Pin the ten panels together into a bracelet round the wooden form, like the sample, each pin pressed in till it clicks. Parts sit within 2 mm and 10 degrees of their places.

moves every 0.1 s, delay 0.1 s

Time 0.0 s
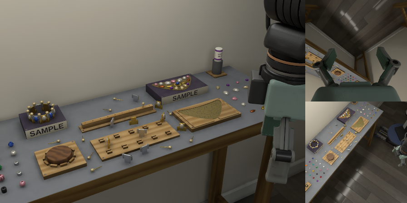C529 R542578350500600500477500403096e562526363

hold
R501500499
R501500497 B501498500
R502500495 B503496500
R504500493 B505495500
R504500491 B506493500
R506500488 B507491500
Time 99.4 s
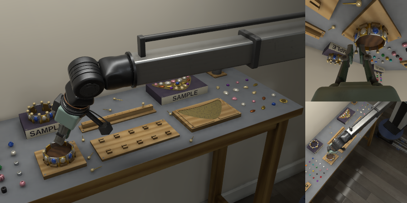C529 R440629437460588527467514407015e487578430

R496486502496501503500
R489492505490504508500
R487498506488505509485
R490500505
R495500502496502503500
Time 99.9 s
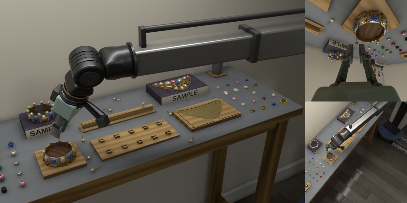C529 R437625439455587520462502407012e487576435

hold
hold
hold
R500504500
R500510500
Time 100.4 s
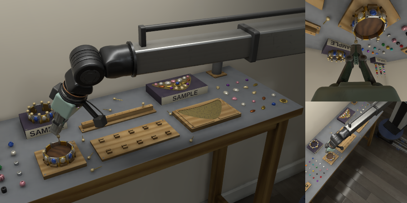C529 R437625439454587519461500408000e487576436

R500515500
R500518500
R500519500
hold
R500512499
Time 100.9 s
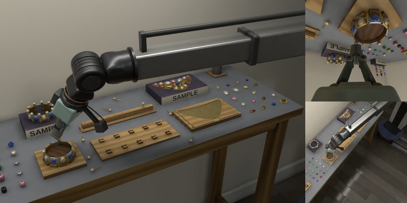C529 R437629439453586519461500408000e487580436

hold
hold
R499504500
R502496502500501499500
R517492515502504501500
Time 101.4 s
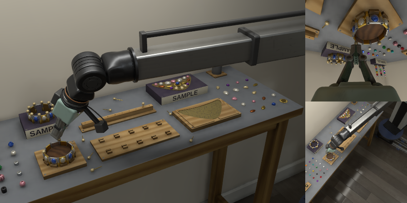C529 R437629439453586519461500408000e487579436

R535489530505508504500
R551490543508510507500
R558495549509512509518
R561499552510512510500
R562500553509512510500
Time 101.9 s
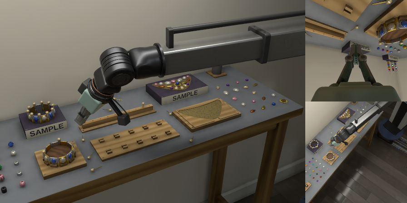C529 R456626456449579535449504414000e509580444

R562501554509511510500
R561502553509510511500
R562503553509510512500
R560504552509509512500
R553504545508507510500
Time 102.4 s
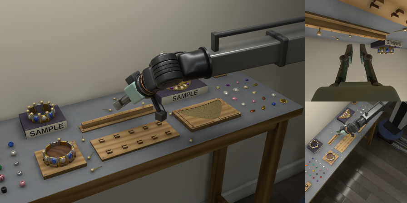C529 R482627478444564552436505424018e538588456

R542505536506505508500
R526504522
hold
R503501503501501501500
hold
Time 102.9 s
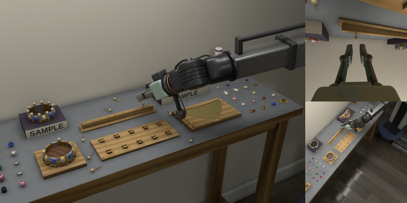C529 R493628488442557558432504427018e550592462

hold
hold
R500501501498499499500
R499503501496499499500
R499510501496499499500
R499515500497499499500
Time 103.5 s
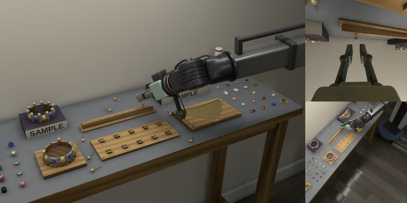C529 R493629488442559556432503427018e550592463

R500514500
hold
hold
hold
R500500500500500500482
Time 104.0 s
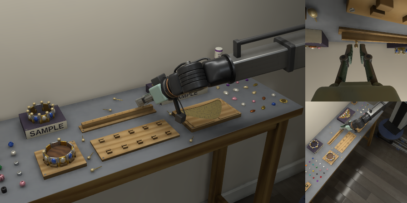C529 R493633488442560555433502426018e550595464

hold
hold
hold
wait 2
R500492500
R498484498
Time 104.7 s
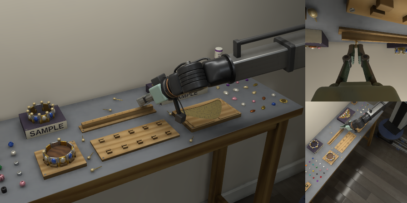C529 R493633488442560555433502426007e550594464

R488478487500499500500
R476479472499497500500
R461485456499495499500
R452490445499493499500
R447494439499493499500
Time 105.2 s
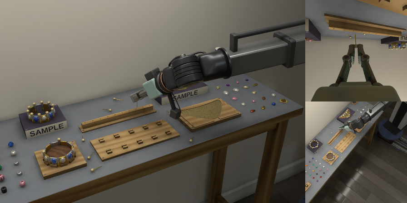C529 R484625478440561552435502424007e540587454

R445496436498492499500
R445496436498492499500
R445497436498492499500
R444498437499492499500
R444499437498492499500
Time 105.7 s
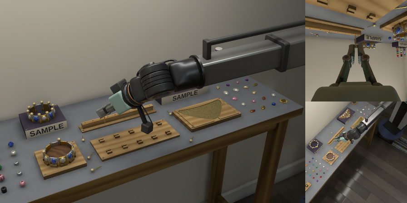C529 R461623452436563544444501417007e519585433

R445499437498492499500
R446499438498492499500
R453501445499493499500
R463502456499495500500
R477502474
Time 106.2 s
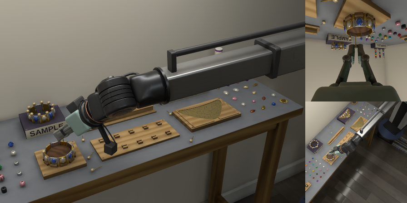C529 R439623426433565536453501412007e499585415

R489501488499498500500
hold
hold
hold
R501502500500500501500
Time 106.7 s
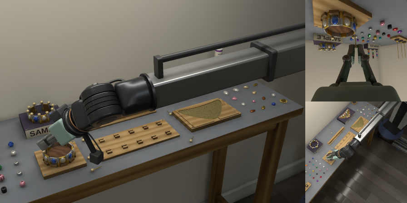C529 R435623422432565534455500410007e496585413

R501504500499500503500
R501507500
R500509500
R500511500
R500512500
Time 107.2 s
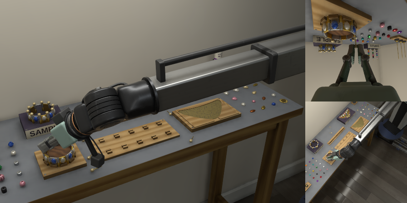C529 R435626422431564533455498410007e497588413

R500514500
R500516500
R500518500
R500519500
R500517500
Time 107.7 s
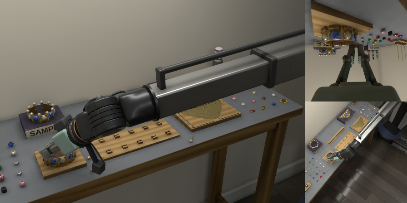C529 R435631422430563533456498410007e498593413

hold
hold
hold
hold
R500505500
R500501500500501498510
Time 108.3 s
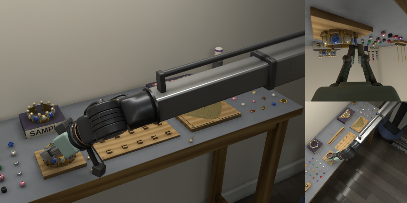C529 R435632422430563533456497410007e498594413

R500500500500500498507
hold
hold
hold
hold
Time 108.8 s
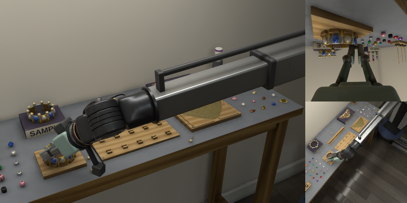C529 R435632422431564533456498410012e497593413

hold
hold
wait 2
R501493500498502500500
R502486499494506500500
R507485498486515499500
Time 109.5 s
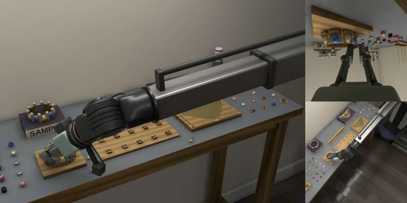C529 R435630422431565533454496411014e497591413

R512490497477524499503
R516496497472530498500
R518500497470533497500
R518502497470535496500
R518503496471536496500
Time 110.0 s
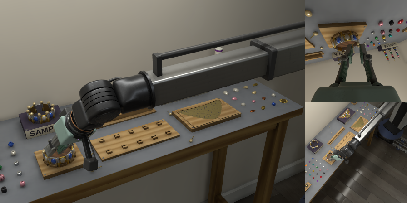C529 R442628420447579531423470444017e495582413

R518504496473537495500
R518506497474538494500
R518506497475539493500
R518507497476539492500
R519507497478539490500
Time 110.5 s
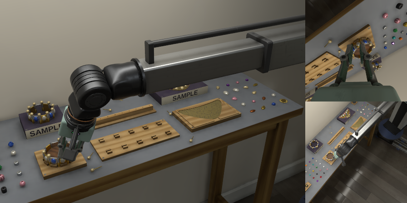C529 R449630419469593521406467507017e490577417

R519508497479540489500
R519510497481541488500
R519511497483540487500
R517513498486535488500
R514513498489527489500
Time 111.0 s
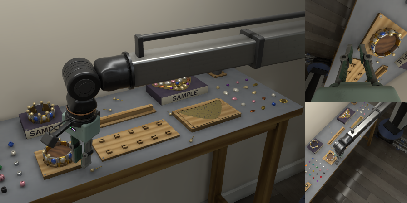C529 R457634418493600505423492564017e485577423

R509510499494517493500
hold
hold
hold
hold
R499504500
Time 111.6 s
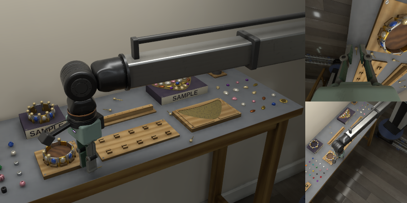C529 R460637417500600500433500575017e483579426

R499507500500499499500
R499512500
R500514500
hold
R500505500
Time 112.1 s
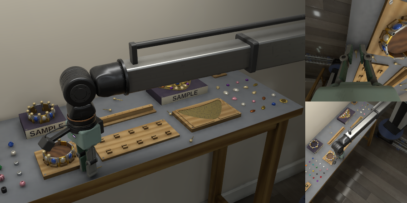C529 R459641418501600500433500574017e482583426

hold
R500501500500500500483
hold
hold
hold
hold
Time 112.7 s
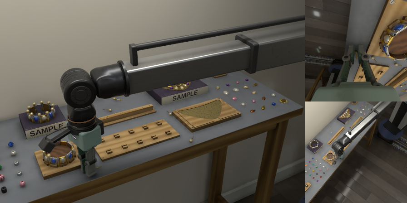C529 R459641418501600500433500574007e483583426

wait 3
R500494499
R500486498497498500500
R497481496486492502500
R495481494475486504500
R492484493467483508500
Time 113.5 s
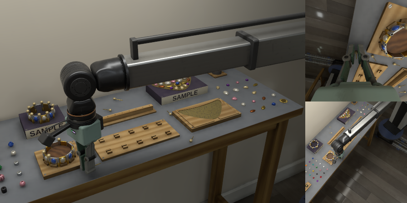C529 R459636416500599488427508568007e483579431

R491486491463483511500
R489486493462485515500
R488487494462488518500
R486488497462493522500
R484488500463498525500
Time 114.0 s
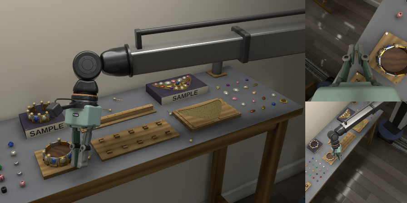C529 R454631413488578438412520543007e486585454

R482488505465504527500
R480489510467509528500
R478489516471515528500
R478490521474520527500
R480492523480522522500
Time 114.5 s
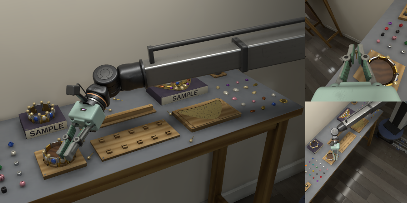C529 R446626417456532416413505548007e496604469

R484495521485521517500
R490499514491514510500
hold
R499500502499503501500
R500500500
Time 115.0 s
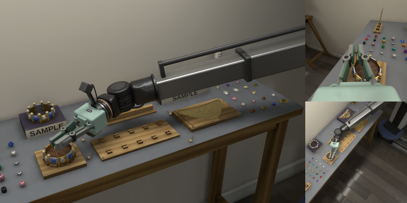C529 R442624423437512424423500564007e502613470

hold
hold
R500501499501500501500
R501502499502500501500
R501505499502500501500
R500508500
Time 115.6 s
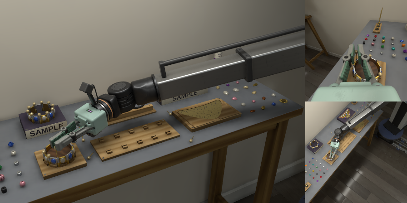C529 R442625423436513424423498564007e502613470

R500511500
R500512500
R500514500
R500516500
R500518500
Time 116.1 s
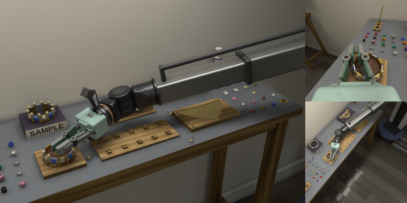C529 R442629423436513424423498564007e502617470

R500518500
R500515500
hold
hold
hold
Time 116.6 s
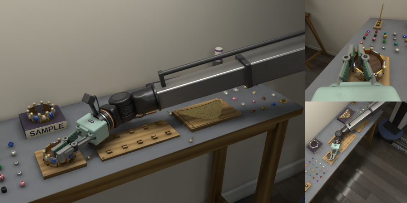C529 R442632423436511424423498564007e502620470

R500505500
R500501500502500499510
R500501500502500499507
hold
hold
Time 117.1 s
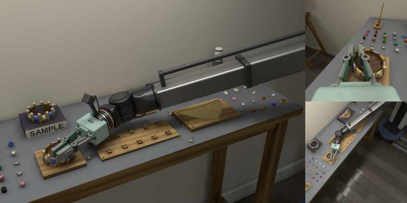C529 R442632423436512424423497564014e502619470

hold
hold
R503493502501498499500
R511486505503495498500
R531485511509488496500
R553490517516481493503
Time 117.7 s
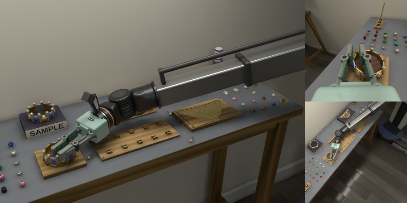C529 R444630423439515422421497561014e504614473

R567497522523477490500
R573501525527477487500
R574503524530480485500
R575505524532483483500
R575505523534487482500
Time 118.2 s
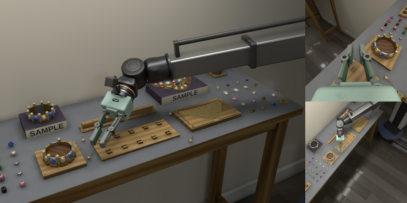C529 R472628432468550419406495533014e516594481

R575507522536491482500
R575507521539495483500
R575509520541499484500
R576510520542504486500
R574512519542507488500
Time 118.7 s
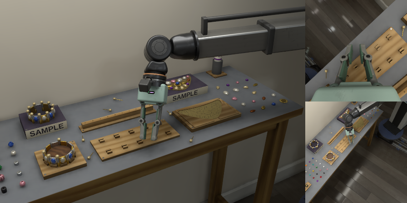C529 R503632441493590456403504524017e534579469

R564513517537508492500
R549513513529508495500
R530510508519506497500
hold
hold
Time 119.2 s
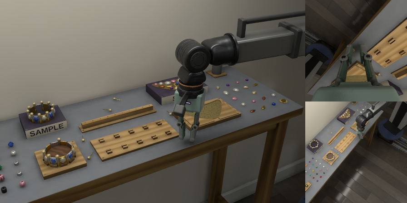C529 R525636447500600498406500535017e550579455

hold
hold
R500503499501500499500
R500507499502500499500
R500511500502500499500
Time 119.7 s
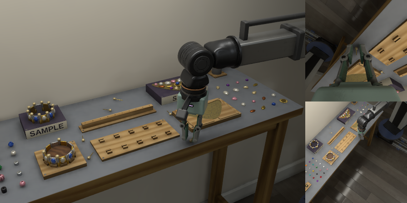C529 R526638447501600501407500536017e549580454

R500514500
R500511500501500500500
hold
hold
hold
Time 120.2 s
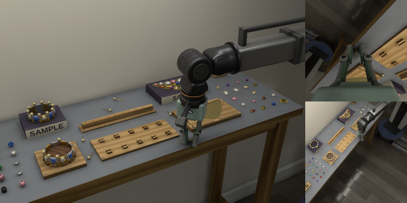C529 R526641447501600503407500536017e549583453

R500501500500500500482
hold
hold
hold
hold
hold
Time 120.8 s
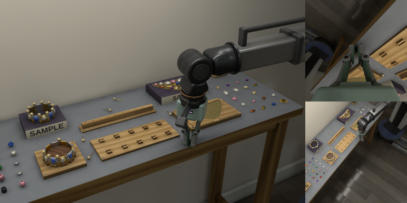C529 R526641447501600503407500536007e549583453

R499493499499500499500
R494486498496499499500
R474480494486496498500
R452480489475492497500
R434482485466490498500
R428484483461490500500
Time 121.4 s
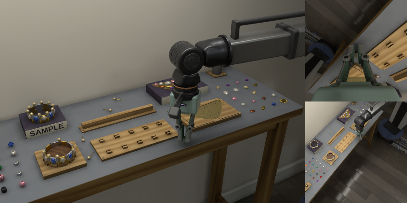C529 R516635444504599485405508530007e535578461

R427485483460492503500
R427486483460495506500
R427487482461498508500
R428487482461500510500
R428488482462503511500
